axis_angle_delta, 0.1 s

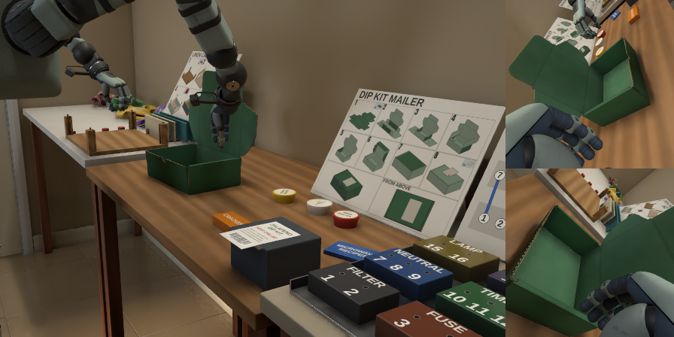R 468 -207 945, 3 6 -100, 31 95 7, 36, tips 12 15 104, 18 64 105, 3 63 105, -11 64 102. L 357 257 981, 8 -11 -99, -57 81 -13, 20, tips 13 -23 104, 17 -55 105, 3 -56 106, -11 -56 102. Base. Camera -124 -1331 1198, 51 83 -25, 85 -52 0

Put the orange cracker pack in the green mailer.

right position: -0.6 -2.2 -0.2; rotation: -0.07 0.05 -1.00 7.0; gripper: 4.0; thumb: 0.0 -0.4 0.0; index: 0.0 0.3 0.0; middle: 0.0 0.3 0.0; ring: 0.0 0.3 0.0
left position: 0.0 0.0 0.0; gripper: 2.0; thumb: 0.0 0.0 0.1; index: 0.0 0.0 0.0; middle: 0.0 0.0 0.0; ring: 0.0 0.0 0.0
base: 0.0 0.0 0.0
